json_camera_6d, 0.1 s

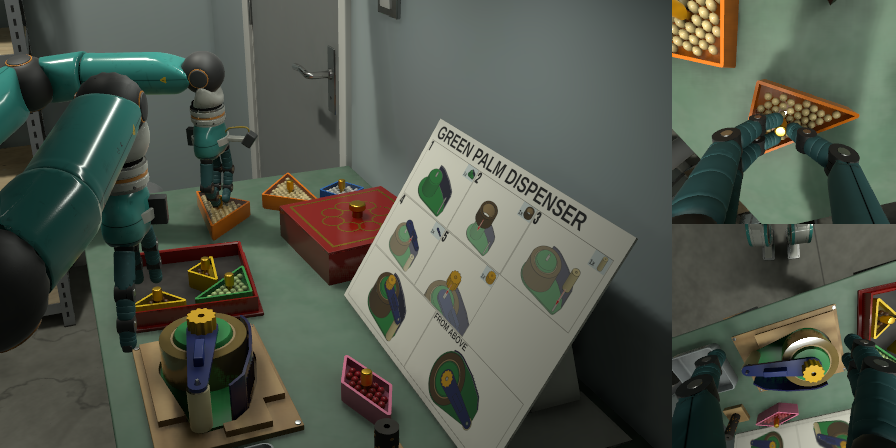R -231 91 911, 1 91 42, -8 -42 90, 126, tips 0 -75 146, 12 74 147, -12 74 147. L -216 -50 1428, 3 87 49, -21 49 -85, 3, tips 0 11 146, 12 -9 147, -12 -10 147. Base. Camera 603, -1 -91 -42
{"right": {"position": [-0.231, 0.091, 0.911], "rotation": [-0.996, 0.046, -0.071, -0.084, -0.419, 0.904], "gripper": 0.126, "thumb": [0.000, -0.075, 0.146], "index": [0.012, 0.074, 0.147], "middle": [-0.012, 0.074, 0.147]}, "left": {"position": [-0.216, -0.050, 1.428], "rotation": [0.977, 0.077, -0.196, -0.209, 0.486, -0.849], "gripper": 0.003, "thumb": [0.000, 0.011, 0.146], "index": [0.012, -0.009, 0.147], "middle": [-0.012, -0.010, 0.147]}, "base": [0.000, 0.000, 0.000]}

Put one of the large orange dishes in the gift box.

{"right": {"position": [-0.231, 0.091, 0.911], "rotation": [-0.996, 0.046, -0.071, -0.084, -0.419, 0.904], "gripper": 0.126, "thumb": [0.000, -0.075, 0.146], "index": [0.012, 0.074, 0.147], "middle": [-0.012, 0.074, 0.147]}, "left": {"position": [-0.216, -0.053, 1.426], "rotation": [0.978, 0.077, -0.196, -0.209, 0.486, -0.849], "gripper": 0.000, "thumb": [0.000, 0.005, 0.144], "index": [0.012, -0.004, 0.145], "middle": [-0.012, -0.006, 0.145]}, "base": [0.000, 0.000, 0.000]}
